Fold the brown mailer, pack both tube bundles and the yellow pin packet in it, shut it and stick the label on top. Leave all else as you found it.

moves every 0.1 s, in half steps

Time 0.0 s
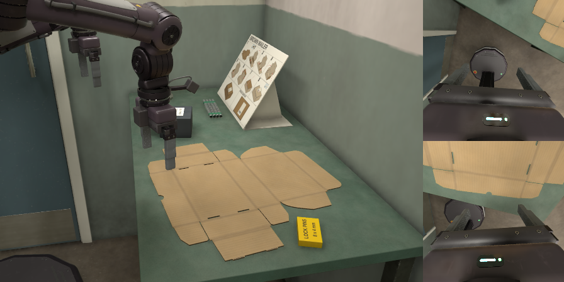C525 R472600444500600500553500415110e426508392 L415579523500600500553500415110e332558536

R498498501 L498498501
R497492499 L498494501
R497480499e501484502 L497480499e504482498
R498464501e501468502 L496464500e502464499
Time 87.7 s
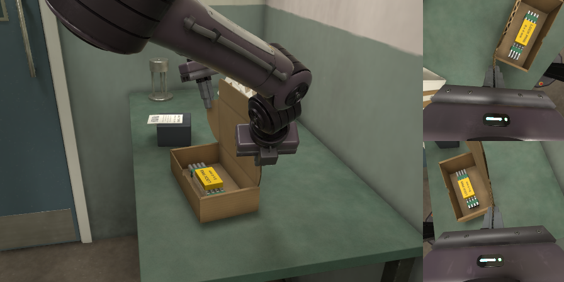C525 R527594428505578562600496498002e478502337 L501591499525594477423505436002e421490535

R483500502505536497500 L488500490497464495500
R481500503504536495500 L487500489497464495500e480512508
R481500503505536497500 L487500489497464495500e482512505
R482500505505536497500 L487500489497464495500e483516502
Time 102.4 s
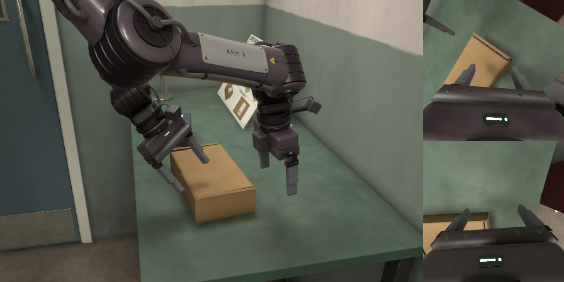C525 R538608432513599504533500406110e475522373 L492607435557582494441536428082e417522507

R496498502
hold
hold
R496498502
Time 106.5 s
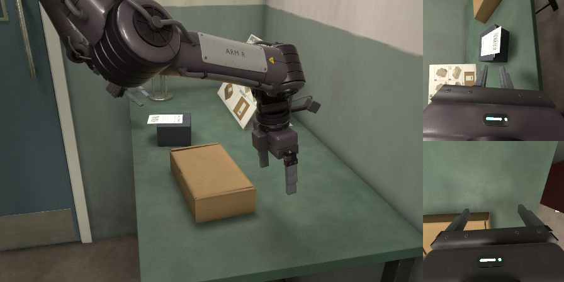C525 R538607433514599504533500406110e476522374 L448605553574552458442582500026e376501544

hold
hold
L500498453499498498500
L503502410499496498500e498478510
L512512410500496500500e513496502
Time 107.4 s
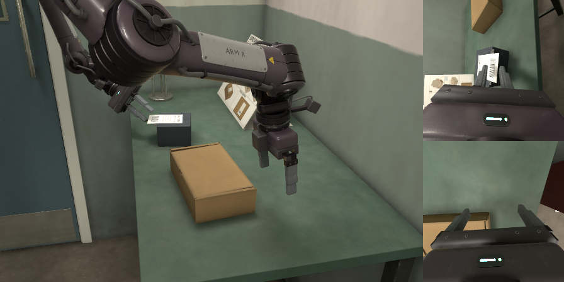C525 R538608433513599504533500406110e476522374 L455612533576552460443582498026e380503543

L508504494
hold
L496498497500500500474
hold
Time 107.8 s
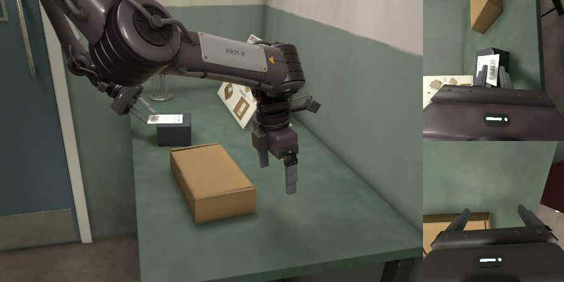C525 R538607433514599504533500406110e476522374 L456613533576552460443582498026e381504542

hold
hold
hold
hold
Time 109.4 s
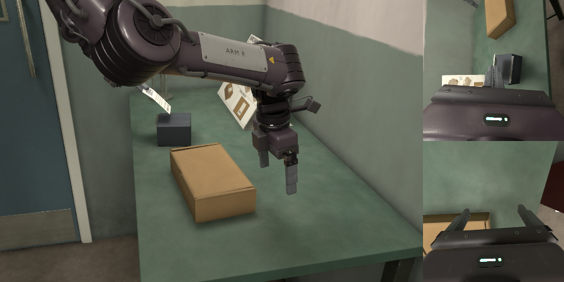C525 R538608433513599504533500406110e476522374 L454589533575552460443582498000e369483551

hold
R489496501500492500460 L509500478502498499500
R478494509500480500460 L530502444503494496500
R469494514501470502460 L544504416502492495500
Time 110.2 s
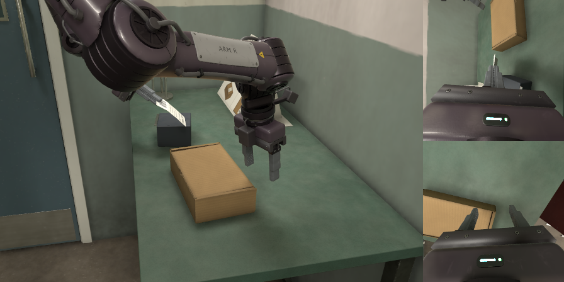C525 R529605438512599509561500421070e474523371 L467591508581548467447585494000e377492549

R468492517502468499460 L544504412502492495500
R468492517502468499460 L545504413502492495500e550548474
R466492518502468499463 L547504413502490495500e553550468
R468492517502468499500 L547504413502492495500e550552463
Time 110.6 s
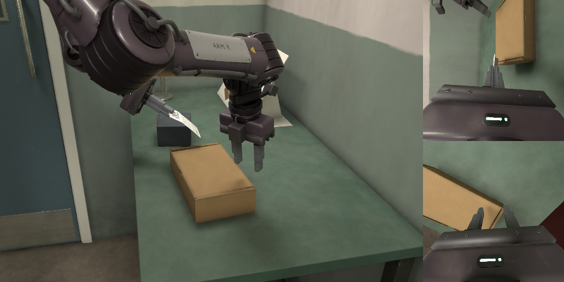C525 R522604442510599513579501438037e474523369 L478592489585545474451587492000e386503543

R468492517501468497500 L545504413502492495500e547554455
R475494513501476497500 L545502413501492493500e546554449
R487496505502488499500 L544504412501492493500e547554442
R496498500 L545504413502490495500e545552434
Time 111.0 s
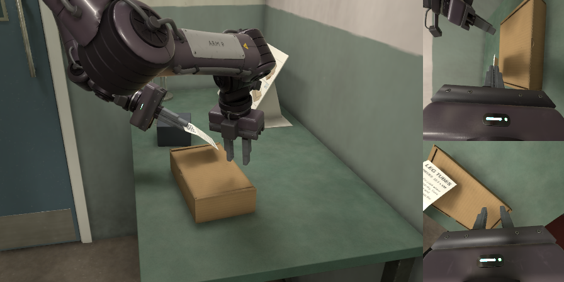C525 R517603445509598516588500453029e474523368 L488594470589541479456589490000e396515532

L545504413502490495500e544550428
L535502432502494495500
L515500468
hold
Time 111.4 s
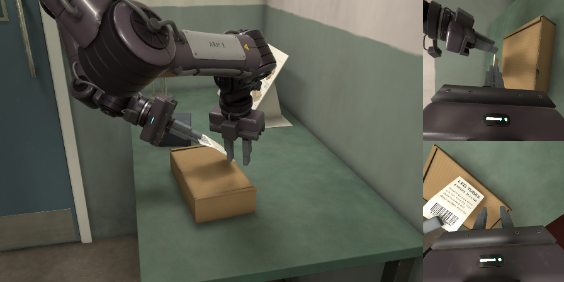C525 R518603445508598516588500453029e474523368 L496594456591538484460591489000e403523520

hold
hold
hold
hold
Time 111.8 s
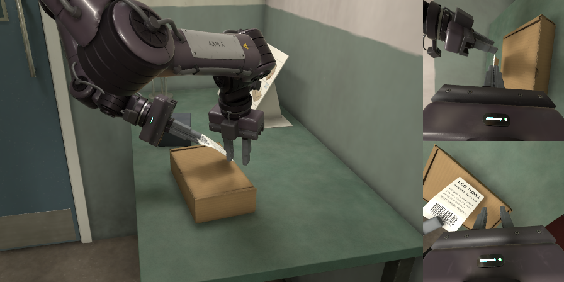C525 R517603445508598516588500453029e474523368 L495594457591538484460591489000e403522520

R501500497 L498500501
R501498497 L497500504
R499498498
hold
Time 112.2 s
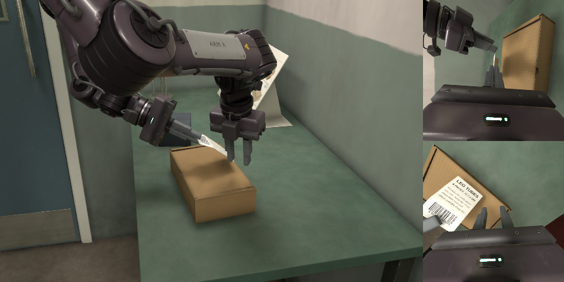C525 R518603445508598516588500453029e474523368 L495595457591538484460591489000e402522521

L497498499
L497502499
L497526499497500499500
L496548497
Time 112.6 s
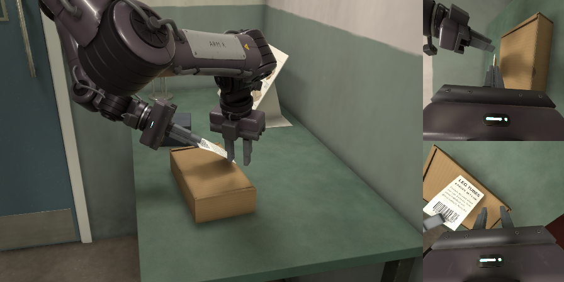C525 R518603445508598516588500453029e474523368 L495597457591538483460591488000e402523519

L491544496499498498500
L486532494501498497500
L484526495501500497500
L485526497501500497500
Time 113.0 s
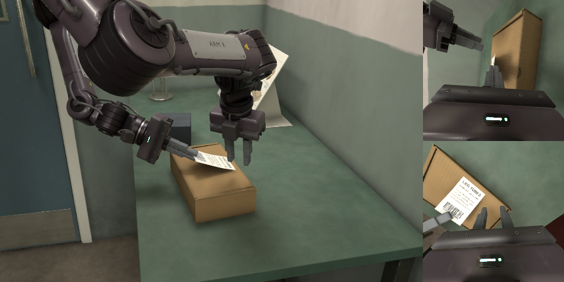C525 R518603445508598516588500453029e474523368 L493606456592536484461591488000e401528513

L489524497502500495500
R496500505 L493522499502500495500
R486508530 L495512498
R478516557498500501500
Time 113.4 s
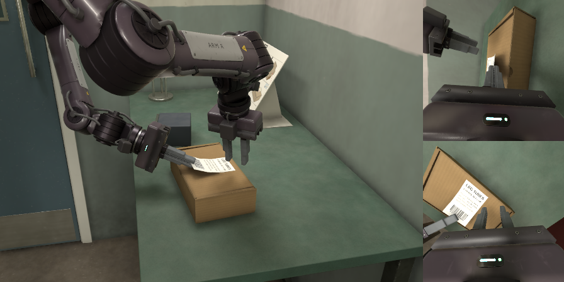C525 R517604447508598516588500453029e474523370 L492610455593534484464593488000e400531508

R474520572
R474522572
R479540551
R488552529
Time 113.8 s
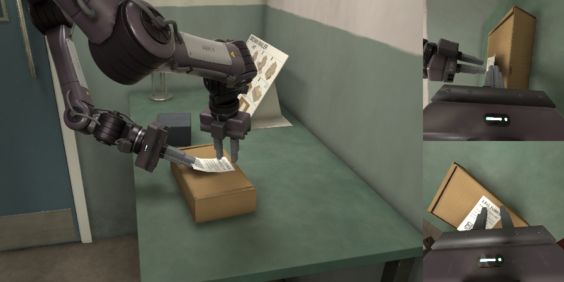C525 R512613462508599515588500453029e473524383 L492610456593534484464592488000e400531508

R493536508
R496512500
L496500497
hold
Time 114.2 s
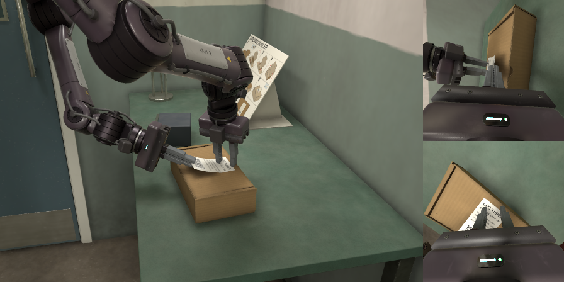C525 R512614463509599515588499453029e472524386 L492610456593534485464593489000e400530508

L496500497499502498513
hold
hold
L496498497498500501500
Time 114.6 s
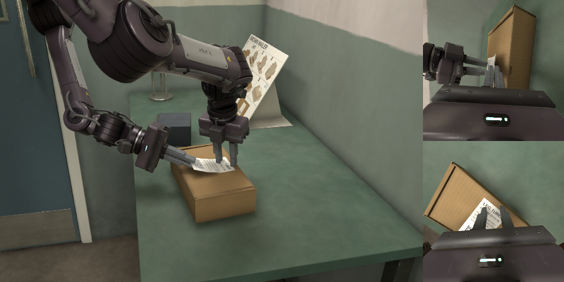C525 R512614463509599514588499453029e472524386 L492610456593534484465593489010e400531507

hold
hold
L494500501
L463502490497500508500e493494517
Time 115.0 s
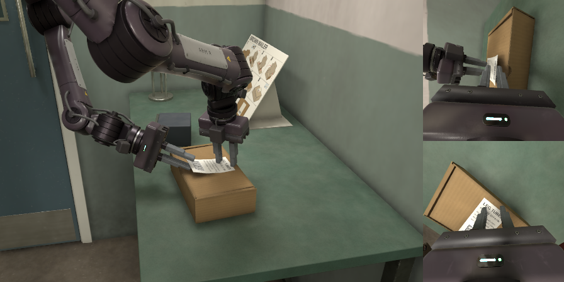C525 R512614463509599514588499453029e473524386 L491610455593534484464593489013e400531508

L433510479495500516500
L452544486
R492510497 L489576497498500505500
R476510492 L507554501
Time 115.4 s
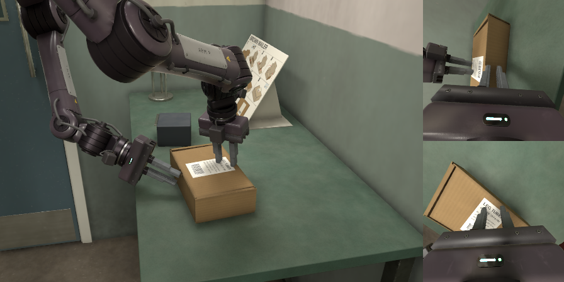C525 R511614463509598515588499453029e472524386 L482620452590540483457589486014e397533504

R455512487 L506520508
R445512481
R442510479
R442510476e485510472
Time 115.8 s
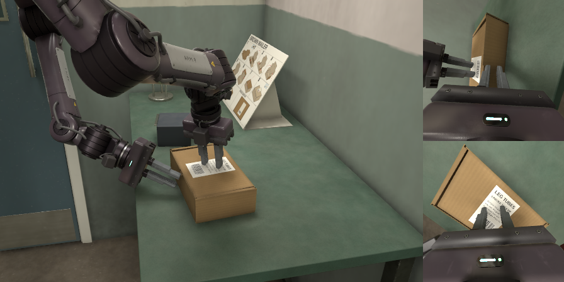C525 R501614461510598516588499453029e469527379 L482621452590539483458590486014e397534502

R445510477
R446508478
R449508479
R466508486 L506508508
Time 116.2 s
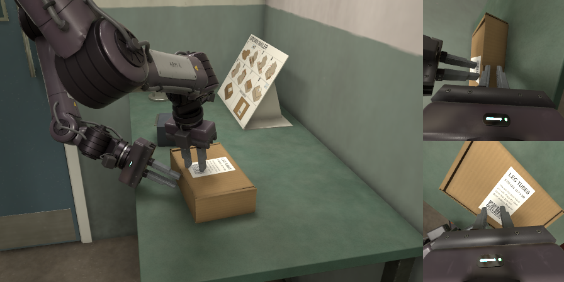C525 R492615458510598516588499453029e466529373 L482621452590540483458590486014e397534502

hold
hold
hold
R496486493
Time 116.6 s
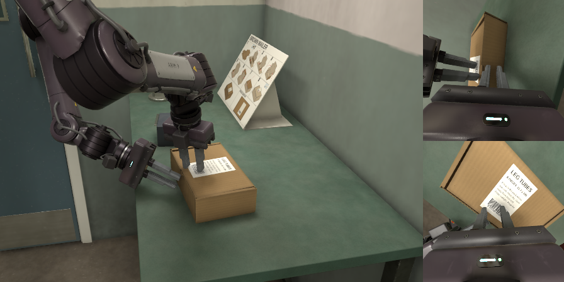C525 R491615457509598515588499453029e465529373 L482621452590540483457589486013e397534502

R500462491499500503540 L503500510501500502540
R512442480501500502540 L479482520500500500540
R519438463500500500540 L455460535500500500540
R522436455500500500540 L451444539500500500540e481466580
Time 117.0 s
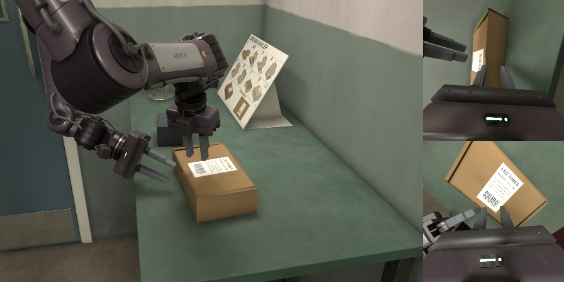C525 R494603452508598516588500453030e465529368 L477616458589541483456589487039e394531510

R521440458500500500540 L463434542499500498538
R515464472498500501533 L470430542
L476434540
L485460523500500500500
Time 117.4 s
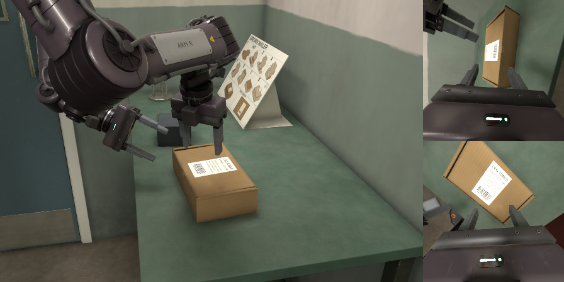C525 R497596447508599515588500453070e466527365 L470602467590541483457589486070e389522526

L493488508
L497498499
hold
hold
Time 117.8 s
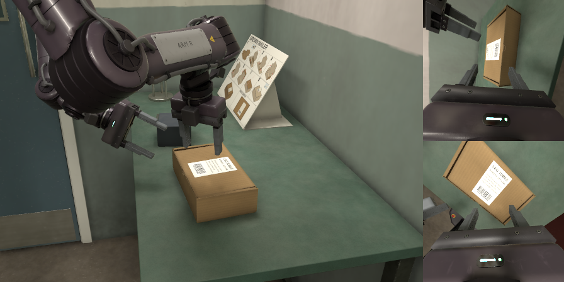C525 R497596447508599515588500453070e466527365 L470602467590541483457589486070e389521528

hold
hold
L504508529505498513500
L507514562508498528500
L510516576510498533500e509444552
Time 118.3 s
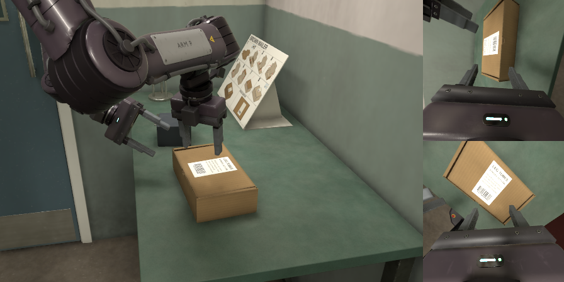C525 R497596447508599515588500453070e466527365 L471603471587547485451586488070e389516532

L507516575511498535500e512446545
L506516573511498535500
L506514571510498533500
L506514571510498533500
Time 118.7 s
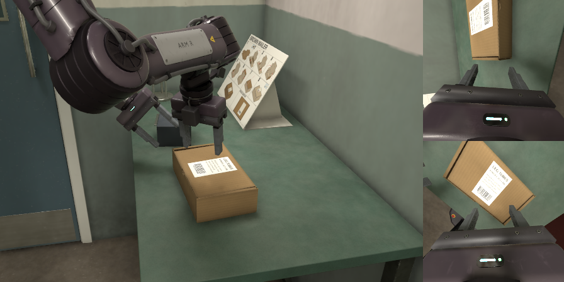C525 R497596447508599515588500453070e466528365 L473607490570571491428570494070e390506541

L506514571511498535500
L503514571511498535500
L501520567510498533500
L501540558508498525500
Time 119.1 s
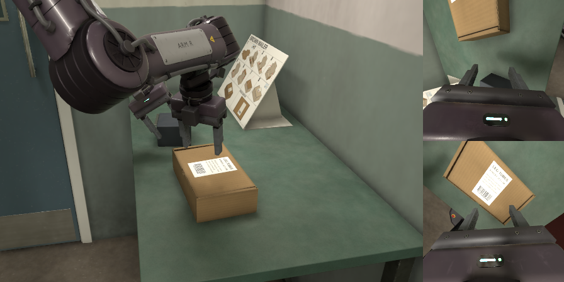C525 R497596447508599515588500453070e466528365 L474611506550587499413550497070e394500543

L500556547506498515500e534514482
L498548539
L498528535
L495514534
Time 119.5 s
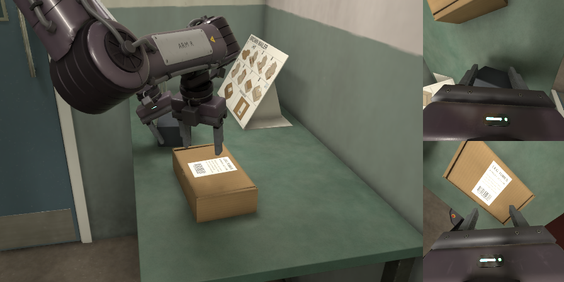C525 R497597447508599515588500453070e466528365 L475620515544590501410544497070e398503541

L495504534
L496500540
L497500551
L499500559
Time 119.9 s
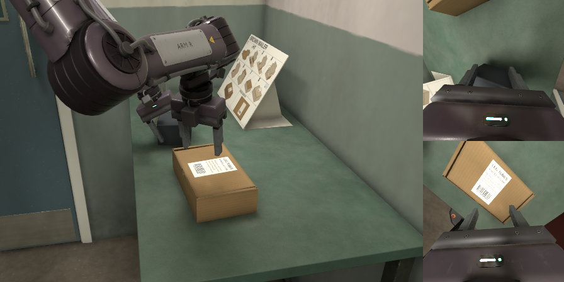C525 R497596446508599515588500453070e466528365 L475621520544590500410544498070e397502541

L498502557
L496500545
hold
hold
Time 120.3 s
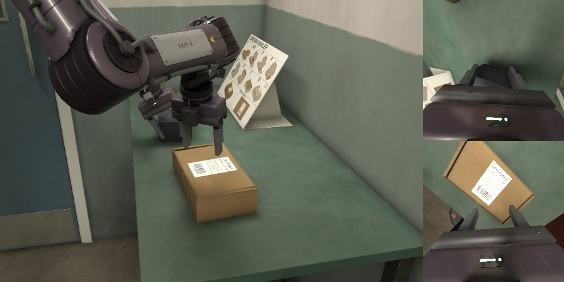C525 R497596447508599515588500453070e466528365 L475622526544590500410544499070e396501542

R497498499
hold
hold
R487490462500500500540 L485474492501496502540
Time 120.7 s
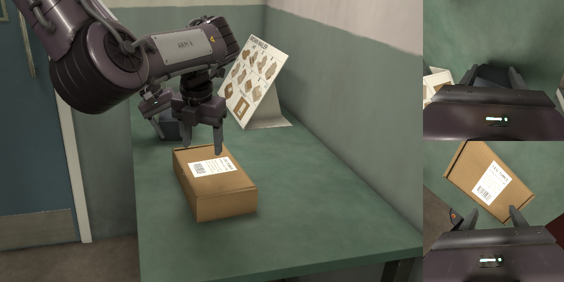C525 R497596447508599515588500453070e466528365 L474622527544590500410544498070e396501542

R476480423 L471448479
R469476406e483480412 L458434472502498499500
R472478411 L449438475
R485486445 L449440479
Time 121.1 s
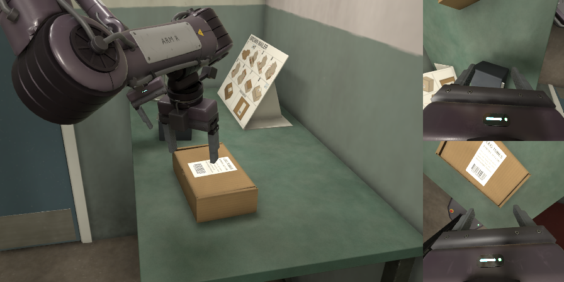C525 R491592429508599515588500453096e462524347 L466610523544590502410544497090e387494548

R495496482 L453446484
L471468492e476476510
hold
hold
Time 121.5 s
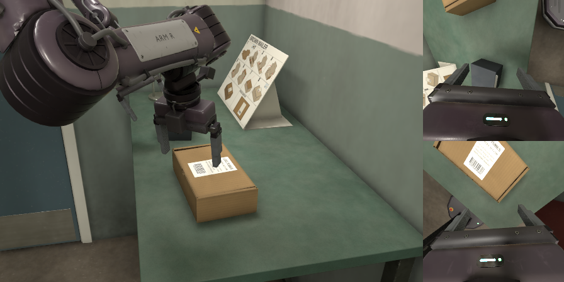C525 R491591427508599515588500453110e462523346 L460602521544590502410544497110e380488550

hold
hold
hold
R497500495 L496498497
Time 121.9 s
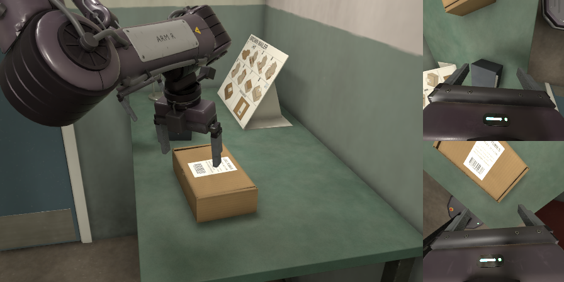C525 R491591427508599515588500453110e462523346 L460602521544590502410544497110e380488550

R497500495
hold
L499498498
hold
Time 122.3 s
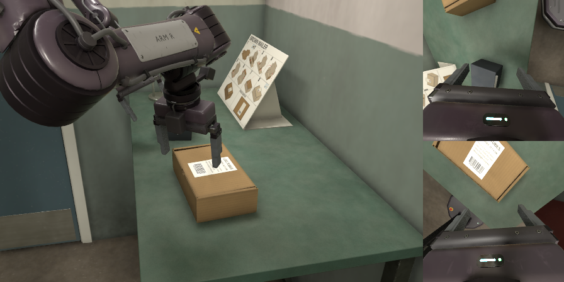C525 R491592427508599515588500453110e462523345 L459602521544590502410544497110e380488550

hold
hold
hold
hold
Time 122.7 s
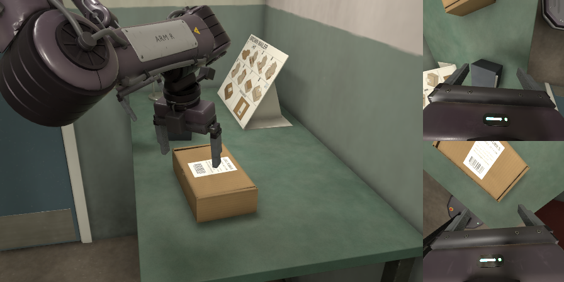C525 R491592427508599515588500453110e462523345 L459602521544590502410544497110e380488550

done
